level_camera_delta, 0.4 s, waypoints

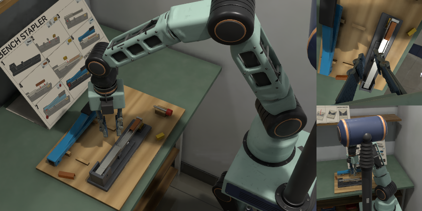R -139 955 760, 0 100 1, 99 0 11, 27. Camera 1909, 0 74 67, 100 0 0

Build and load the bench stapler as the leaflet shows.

R449500460499449500500
